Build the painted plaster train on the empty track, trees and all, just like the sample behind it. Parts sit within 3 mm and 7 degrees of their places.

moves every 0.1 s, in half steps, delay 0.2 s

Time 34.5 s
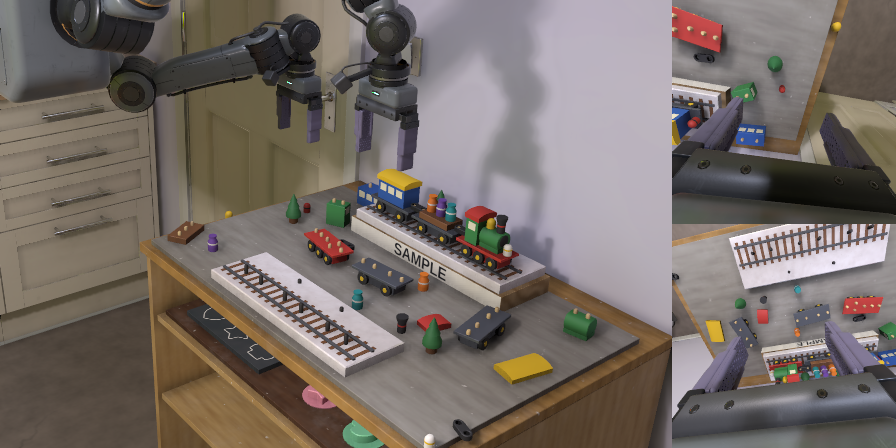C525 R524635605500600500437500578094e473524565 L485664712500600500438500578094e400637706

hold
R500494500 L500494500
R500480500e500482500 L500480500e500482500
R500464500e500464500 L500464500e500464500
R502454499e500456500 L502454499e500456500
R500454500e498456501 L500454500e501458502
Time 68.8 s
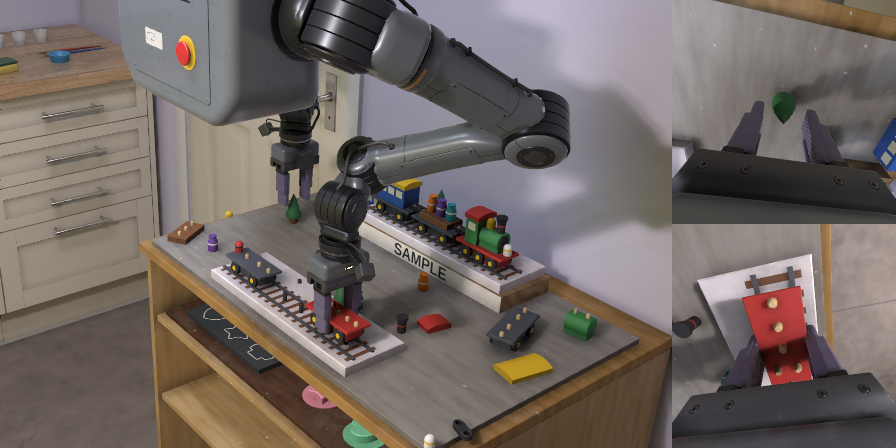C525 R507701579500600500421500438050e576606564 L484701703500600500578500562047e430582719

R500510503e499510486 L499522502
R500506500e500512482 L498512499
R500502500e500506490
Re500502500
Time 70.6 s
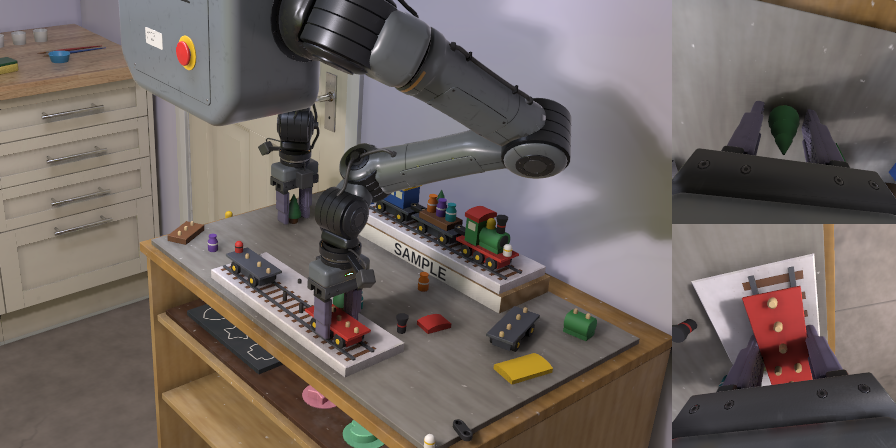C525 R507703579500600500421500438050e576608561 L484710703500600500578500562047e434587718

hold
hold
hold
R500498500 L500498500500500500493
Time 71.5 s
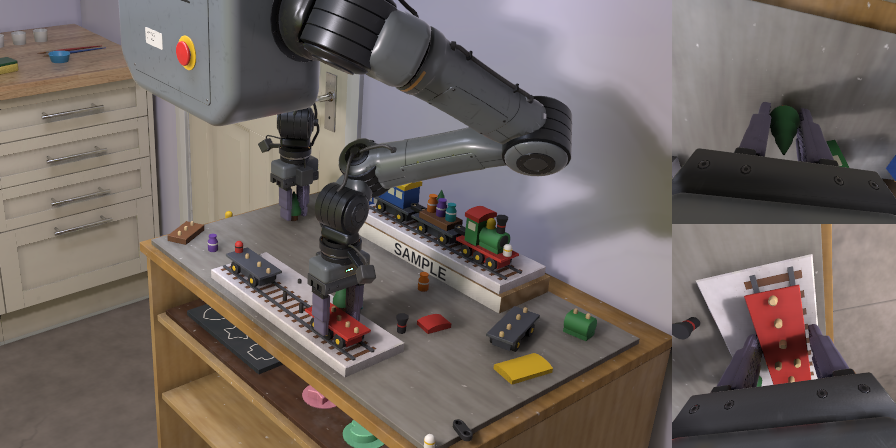C525 R507700579500600500421500438058e577607562 L484707703500600500578500562033e433586719

R527476504498514499500 L507486421500486500500
R553490507498524499500 L510484399500482500500
R576498511500536500500 L510482390499478502500e543520491
R601504512500546500500 L511482382499476502500e557524487
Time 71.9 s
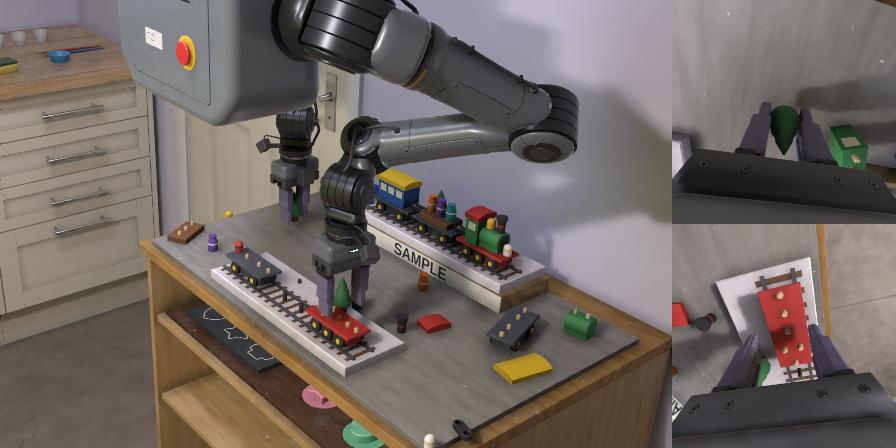C525 R510692580500600500418500442058e579602562 L485704691500600500573500568033e434587718

R613508517500552500500e529452407 L511480382500476500500e565530481
R617510518500554500500e518456417 L509482384500478500500e571536473
R617512518500556500500e511466429 L509482384500478500500e580538465
R618514516501556498500e507474444 L511482382500476500500
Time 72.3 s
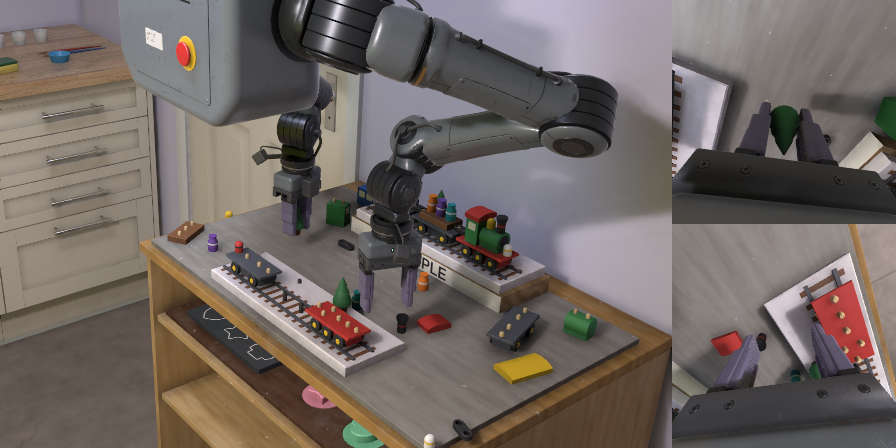C525 R531693583500600499404500472064e586593544 L487700666500600500560500580033e445592715

R615512517501556498500e504478460 L510482387500476500500
R615512517500556500500 L508482398499480502500e594520442
R613512517500552500500 L508488417500484500500e598494443
R604510515501546498500 L506500445500488500500e576486454
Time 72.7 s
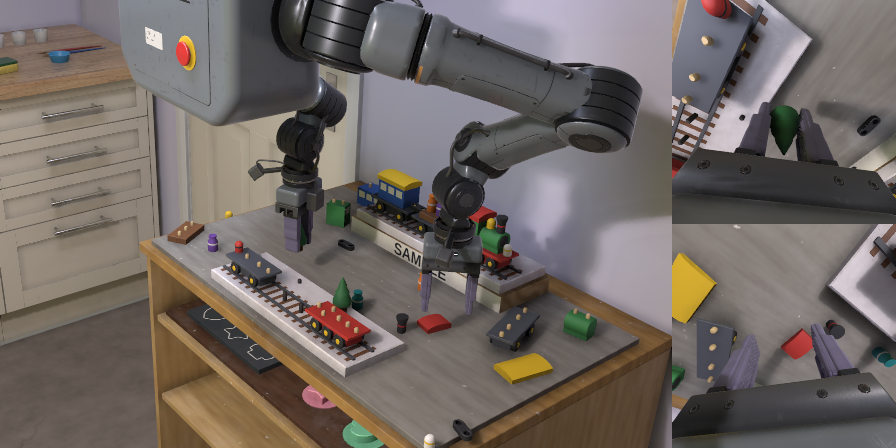C525 R557695586500600500401500516064e588586531 L489696640500600500545500589033e464601705

R585508513501540498500 L501510467499492502500
R556508510500528500500 L499508486
R533506507500516500500
hold
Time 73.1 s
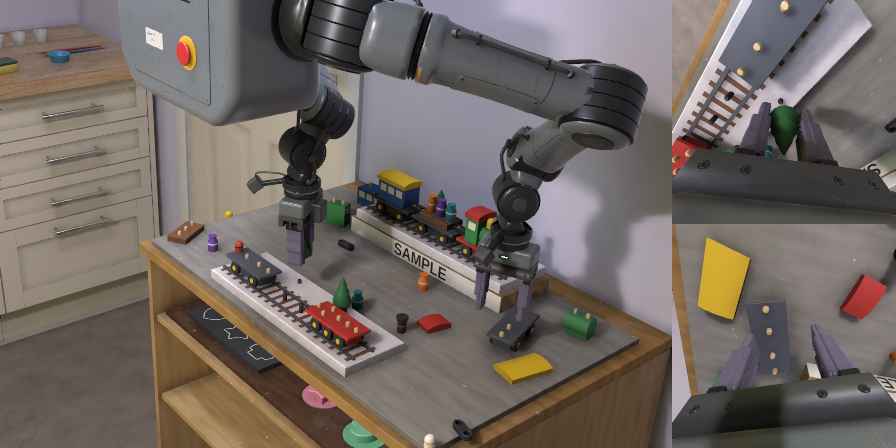C525 R580698589500600500413500550064e588585529 L490695626500600500537500593033e479600695

R502500501
R500500500500500500500
R500500500
R500504500 L500504500
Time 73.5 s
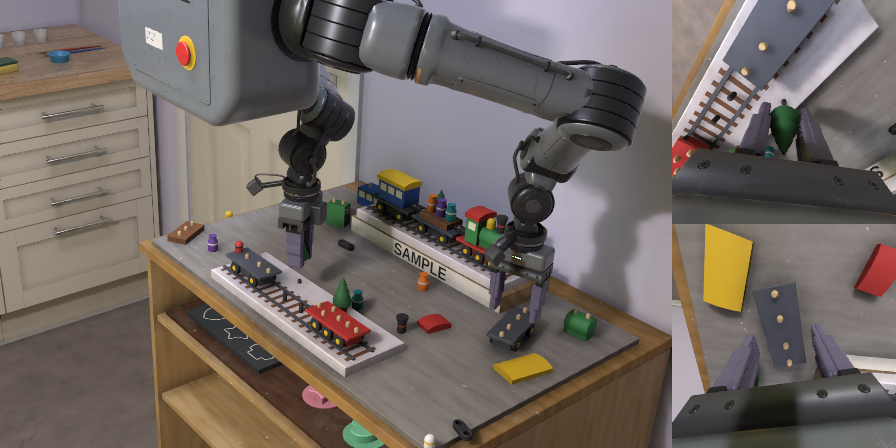C525 R584698590500600500417500556064e588586530 L490695626500600499537501593033e479601695

R502520501 L502514501
R503534500 L503524500
R501540498 L502530501
R500538500 L500528500
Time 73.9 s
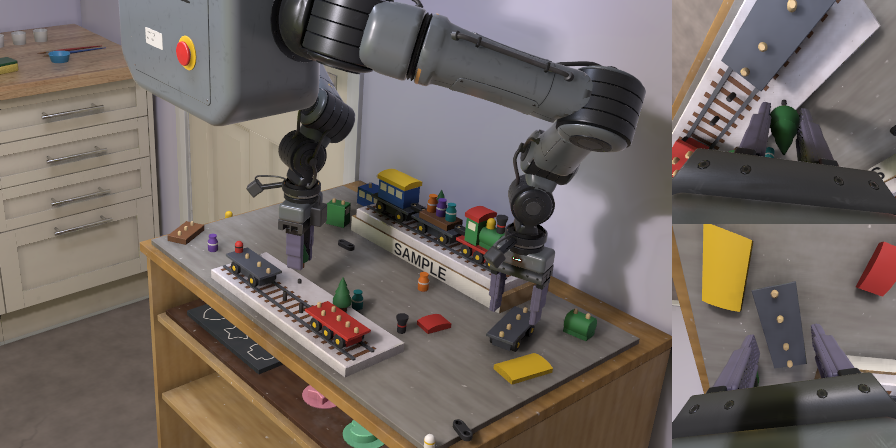C525 R585700590500600500417500556064e588587531 L490697626500600499537501593033e479602695

R499526502 L500522500501498498500
R502516501 L500516500
L501514498500500500500
L500512500
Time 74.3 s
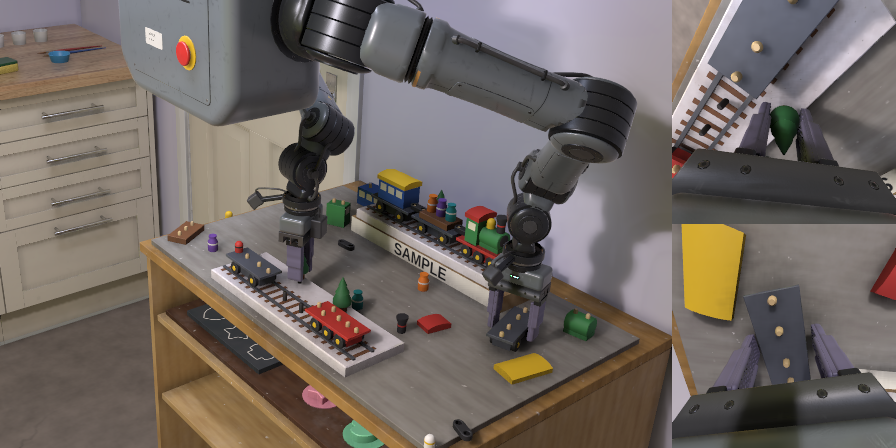C525 R584708590500600500417500556064e587591533 L490703626500600500536500593033e478605694

L500506500
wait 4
R500500497
hold
hold
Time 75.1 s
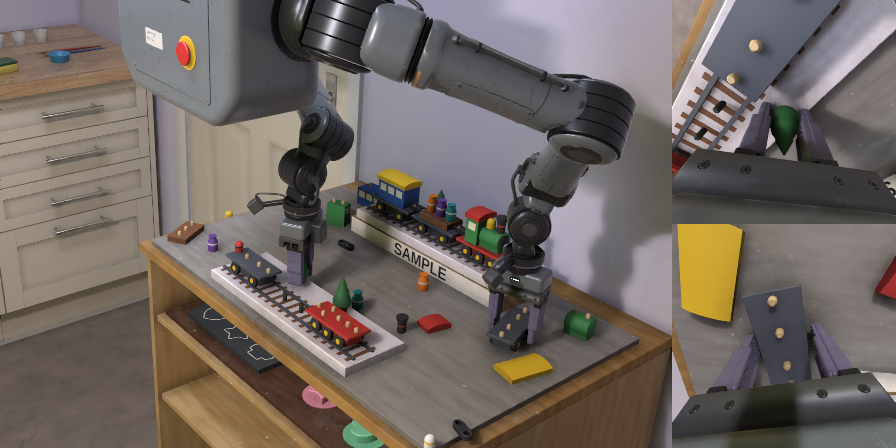C525 R585709590500600500417500556064e587591533 L490705626500600500536500593033e477606693

L500500500
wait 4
R500500500500500500480 L500500500500500500510
L500500500500500500509
hold
hold
hold
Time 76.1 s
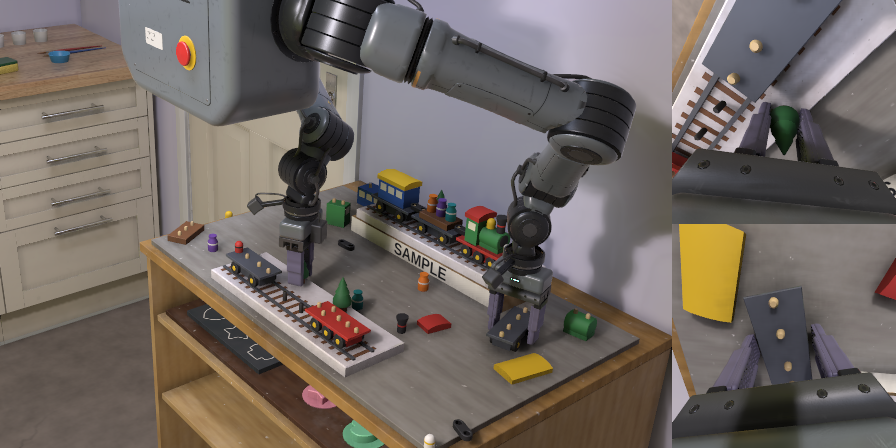C525 R585709590500600500417500556064e587591533 L490705626500600500536500593033e477606693

hold
R500494500 L500494500
R500484500500500500492 L500484500
R497478500501498498500 L500466500
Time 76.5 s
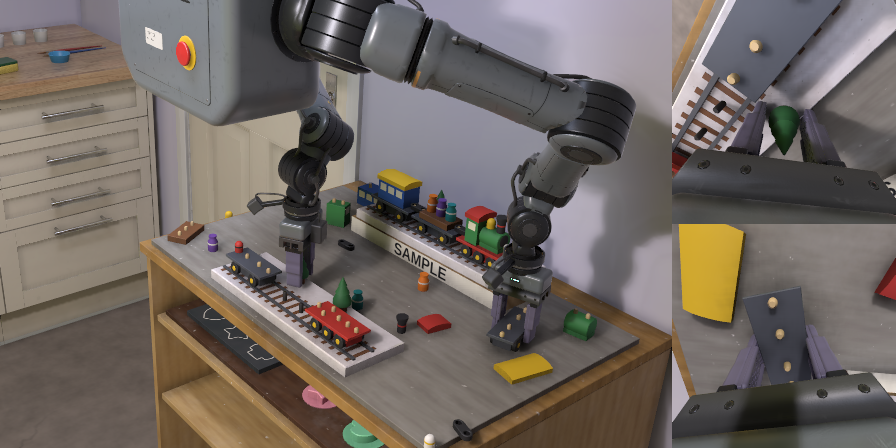C525 R585709590500600500417500556050e587591533 L490705626500600500536500593043e477606693

R486478501500494500500 L500442500
R465478505500488500500 L499430502e524456509
R440474510500478500500 L499436504500502500500e532444505
R416470512500470500500 L488454511500508500516e521448509
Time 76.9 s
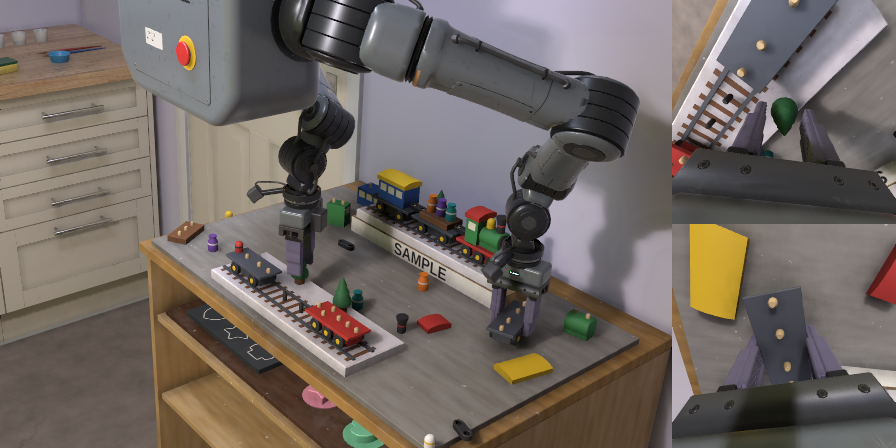C525 R583705589500600500416500554050e587590531 L490697626500600500536500593042e478602694

R398466515500462500500 L471474523502520501500e497464523
R389464516499458502500 L454490540502532501500
R388464514499458502500 L436502556499546502500
R386464516500458500500e498504566 L420508569499556502500
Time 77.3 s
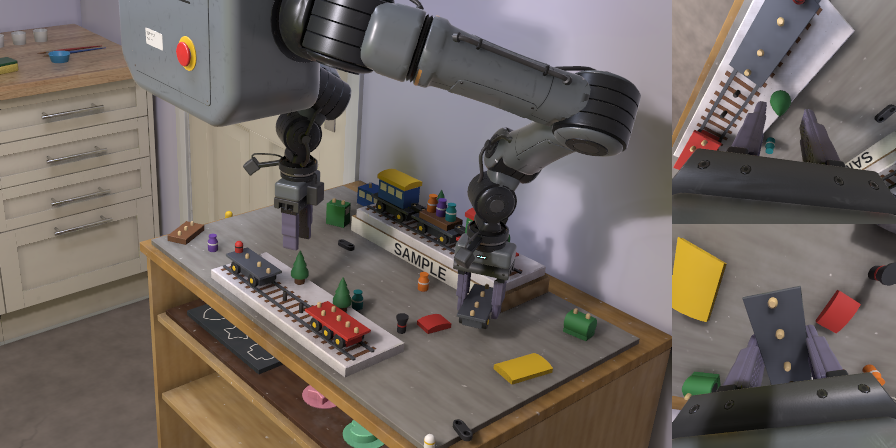C525 R566698592500600500406500534050e588588534 L487686628500600500543500590048e482592697

R386462516500458500500 L413510576500562500500
R393464514499460502500 L417514574500562500500e370474562
R399468513499462502500 L423518569500558500500e364470550
R405470513500464500500e474490611 L427520564500554500500e359468535
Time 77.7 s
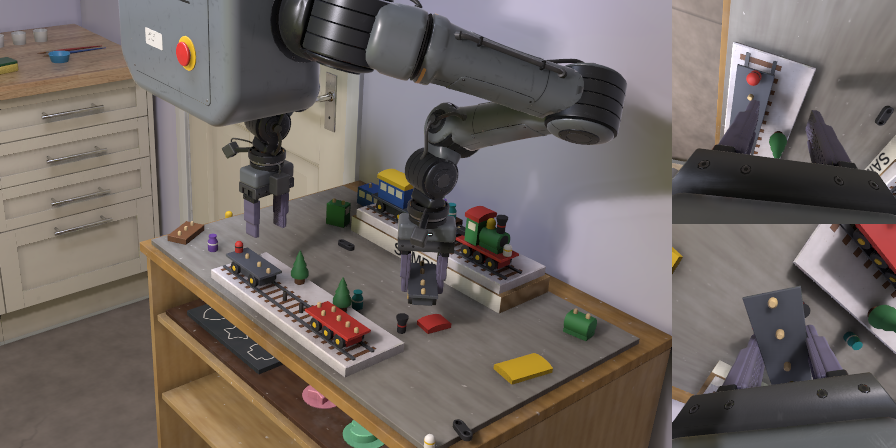C525 R541690596500600500400500502050e587589548 L471687643500600500575500566058e462588711

R407480512500466500500e465486619 L428524563500554500500e354468521
R411488515500466500500e453486619 L430526561498552499500
R412494511499466502500e442496610 L429526558498552499500e339476485
R410498512499468502500e431494607 L431524563500552500500e336484467
